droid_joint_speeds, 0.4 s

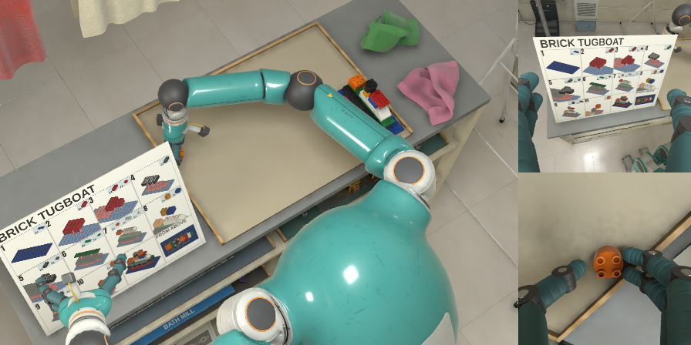R joints 108 28 -68 65 84 -93 -65, 583 6 35, -1 1 -100, -56 83 1, 37, tips 0 -28 145, 12 26 147, -12 26 147. L joints 134 147 -66 118 -47 77 -96, 328 426 379, 73 -37 -58, -38 -92 11, 126, tips 0 75 145, 12 -74 147, -12 -74 147. Torso joints 397. Base. Camera -225 591 1720, 32 -36 -87, -68 -73 5

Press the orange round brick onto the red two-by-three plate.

[-0.01, 0.00, 0.00, -0.01, -0.01, 0.01, -0.01, 0.81, 0.000, 0.011, -0.003, 0.000, -0.007, -0.002, 0.000, -0.009, -0.002, 0.00, 0.00, 0.00, 0.00, 0.00, 0.00, 0.00, 0.00, 0.000, 0.000, 0.000, 0.000, 0.000, 0.000, 0.000, 0.000, 0.000, 0.000, 0.000, 0.000, 0.000]
